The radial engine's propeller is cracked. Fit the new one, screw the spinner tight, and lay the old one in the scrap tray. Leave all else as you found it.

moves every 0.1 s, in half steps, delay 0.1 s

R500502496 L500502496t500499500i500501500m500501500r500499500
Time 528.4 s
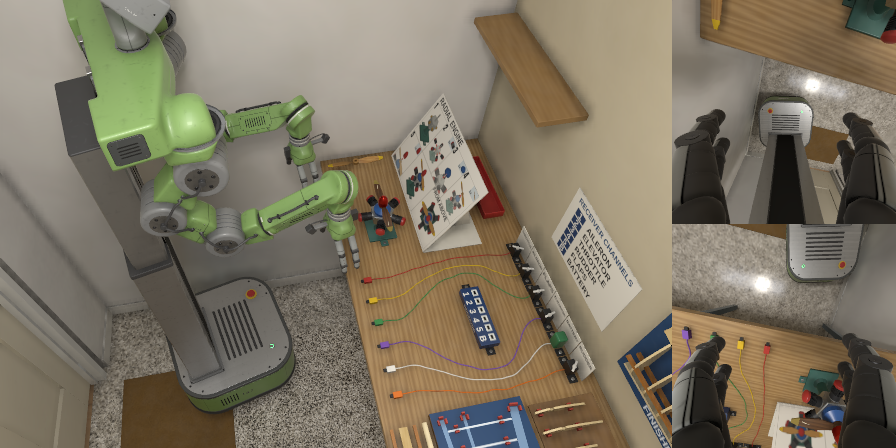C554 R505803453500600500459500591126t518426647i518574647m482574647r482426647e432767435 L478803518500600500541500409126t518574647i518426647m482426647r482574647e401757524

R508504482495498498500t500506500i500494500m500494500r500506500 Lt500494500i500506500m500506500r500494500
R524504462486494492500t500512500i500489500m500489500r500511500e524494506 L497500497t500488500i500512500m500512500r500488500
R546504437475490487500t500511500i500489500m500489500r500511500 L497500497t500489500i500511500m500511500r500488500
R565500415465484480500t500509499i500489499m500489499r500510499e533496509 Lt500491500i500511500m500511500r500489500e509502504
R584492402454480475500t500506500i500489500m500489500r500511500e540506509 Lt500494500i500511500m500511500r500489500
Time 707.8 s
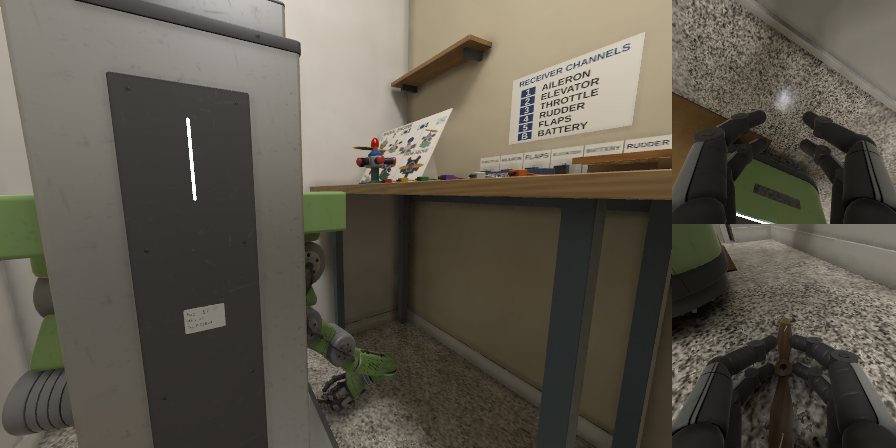C508 R490694460412547499498500600009t518487646i518512647m482517646r482481646e497614424 L366635455500600499558501581040t519528647i518472647m482472647r482528647e380595382

Rt500504500i500495500r500499500
Rt500504500i500495500m500501500
Rt500504500i500495500
Rt500504500
Rt500504500
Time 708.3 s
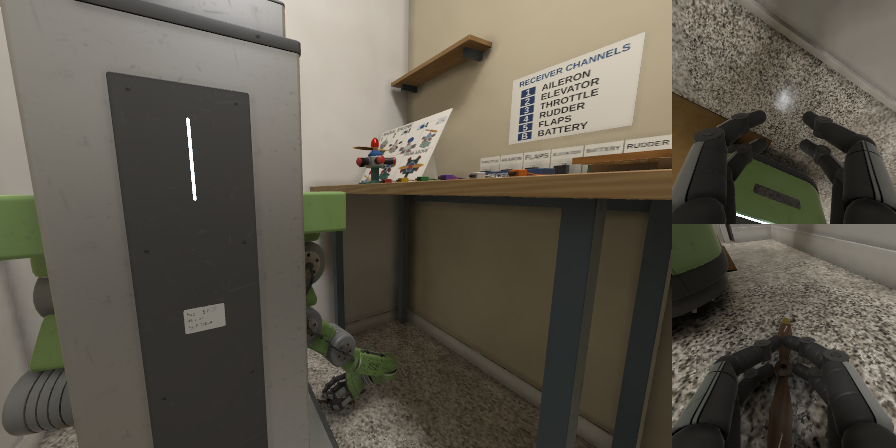C508 R490694460412547499498500600000t518492647i518506647m482518646r482480646e497614424 L366635455500600499558501581040t519528647i518472647m482472647r482528647e380594382

Rt500503499i500494498m500495499r500504499
Rt500502500i500498499m500498500r500501500
Rt500503499m500496500r500504500
Ri500495498m500498500r500502500
Rt500504498i500492497m500496499r500504499
Rm500496498
Rt500505498i500492497m500495498r500505498
hold
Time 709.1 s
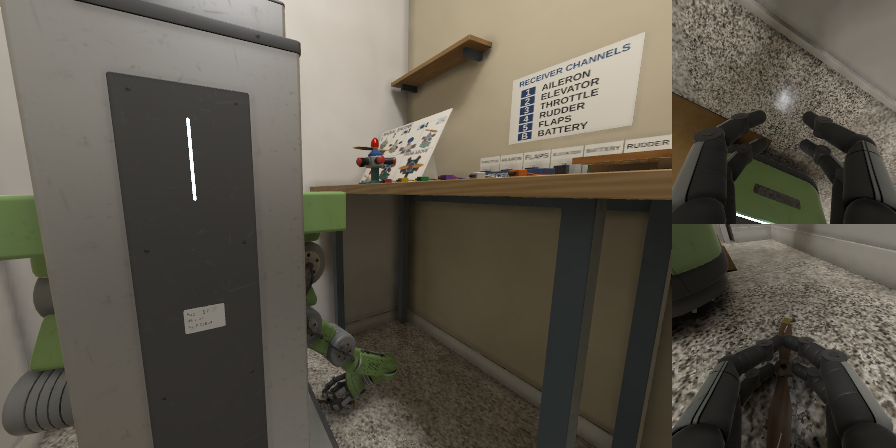C508 R490694460412547499498500600000t518493647i518506647m482516646r482481646e497614424 L366635455500600499558501581040t519528647i518472647m482472647r482528647e380595382

Rr500504499
Rr500504499
Rt500504498i500493497
R498490499
R498478499t500503498
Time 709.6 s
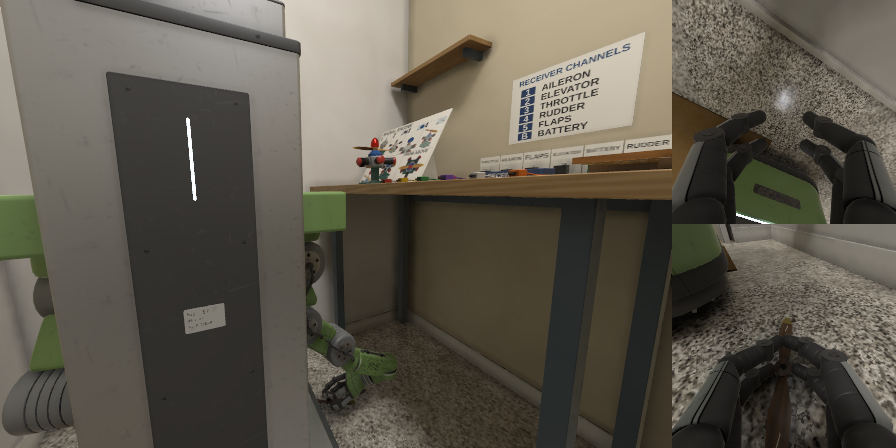C508 R490694460412547499498500600000t518494647i518506647m482516646r482482646e497614424 L366635455500600499558501581040t519528647i518472647m482472647r482528647e380594382

R496470499i500494497
R496464499
R494462501
R491464505500496500500
R478464518500490500500
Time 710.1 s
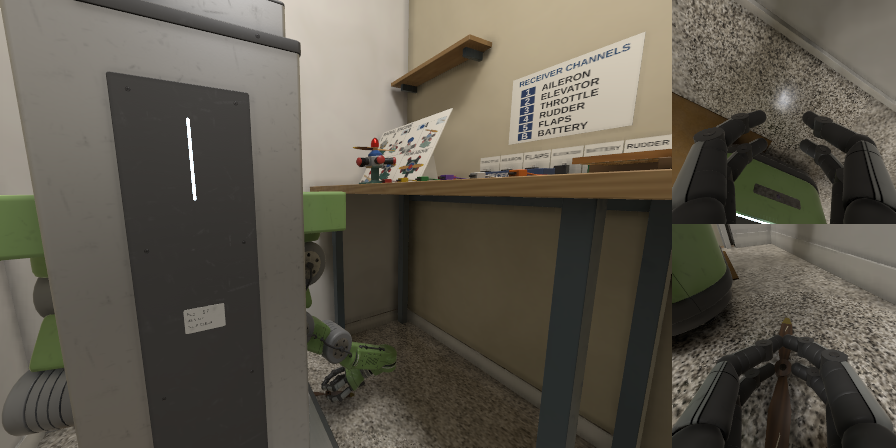C508 R490685460412547498498500600000t518493646i518505647m482516646r482482646e494610422 L366635455500600499558501581040t519528647i518472647m482472647r482528647e380594382

R462460534500486500500
R448456542499480502500e494484533
R435452548500476503500t500503499i500495498 Le504500508
R424452546502474501500
R416452540502476501500
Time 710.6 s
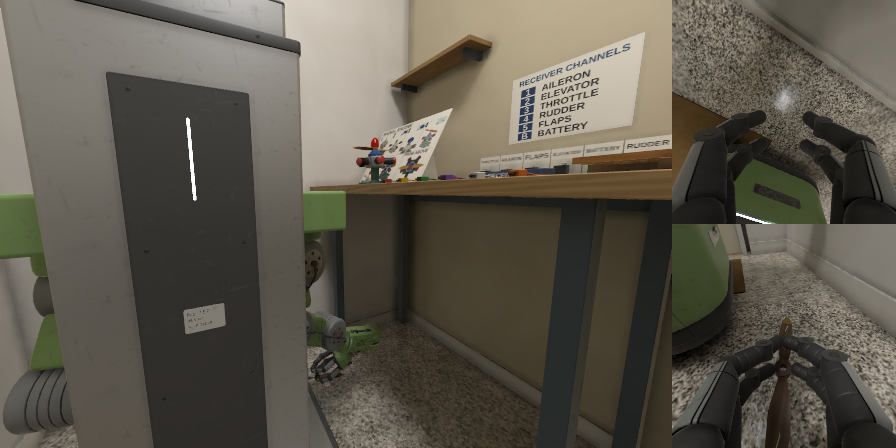C508 R477674470414547483481500598000t518493647i518505647m482516646r482482646e490605426 L366635455500600499558501581040t519528647i518472647m482472647r482528647e380595383

R412452532500476503500t500503498
R411454523499476502500
R408456515500478500500i500496498
R405458506502478501500
R406458496500478503500e471488510
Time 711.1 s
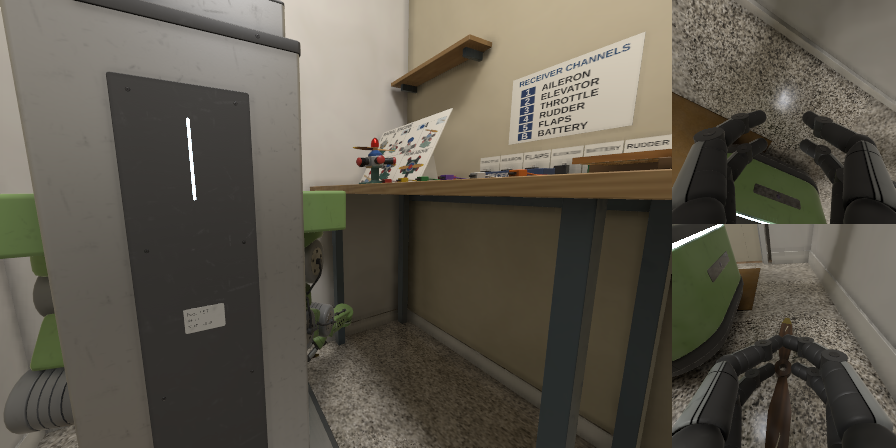C508 R454662477420548464460501592000t518493646i518505647m482516646r482482646e483598432 L366635455500600499558501581040t519528647i518472647m482472647r482528647e380595383

R405460487499478502500t500502499e471492507
R405462480499480502500i500496498
R408464474500480503500
R411466467502480501500
R415468462500482500500
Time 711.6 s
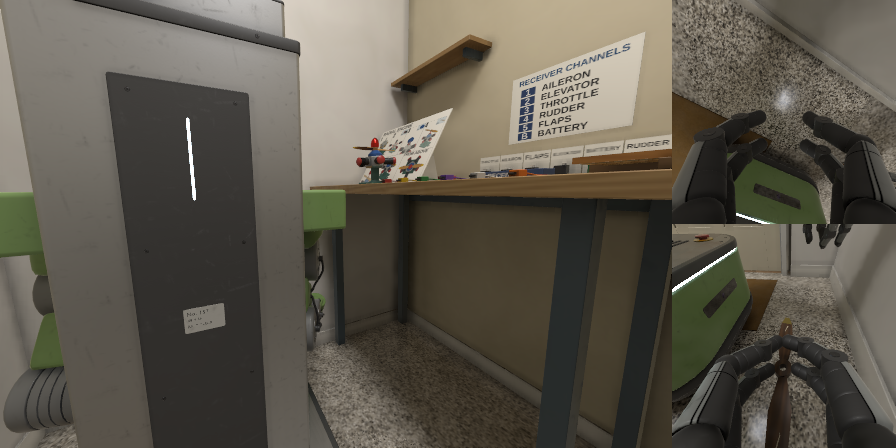C508 R430651472428547449442500582000t518492646i518505647m482516646r482482646e474594431 L366635455500600499558501581040t519528647i518472647m482472647r482528647e380595383

R426474461499486502500
R442482466499488502500
R461486476499492502500
R473492483500494500500
R480494489
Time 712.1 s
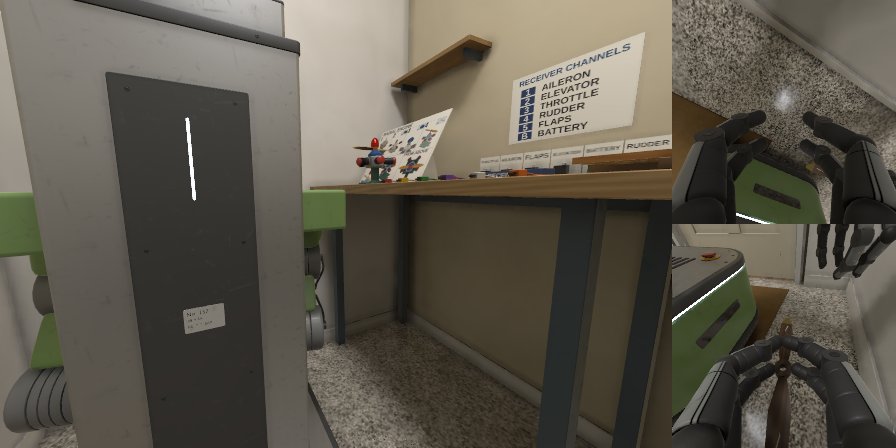C508 R414645463435547441433501574000t518492646i518505646m482516646r482482646e469592428 L366635455500600499558501581040t519528647i518472647m482472647r482528647e380595383

R488496493
R494500495
R497502497499498502500
hold
hold
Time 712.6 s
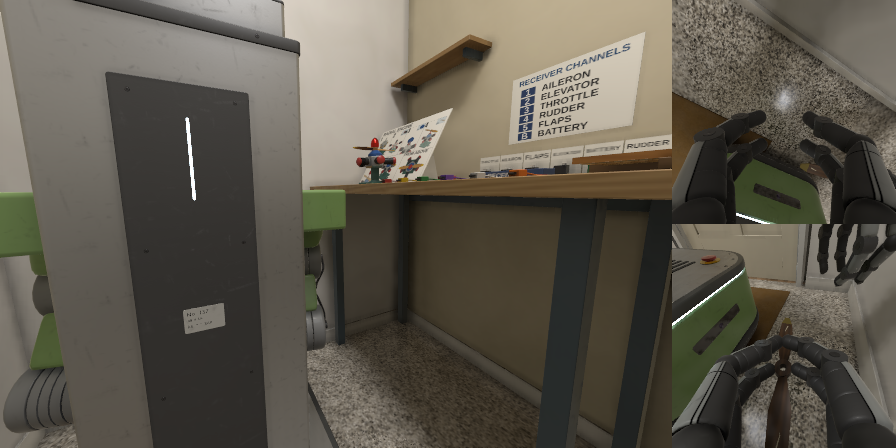C508 R412645462435547440432501573000t518492646i518505646m482516646r482482646e468592427 L366635455500600499558501581040t519528647i518472647m482472647r482528647e380595383

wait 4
R500502497
hold
hold
R500502500
hold
hold
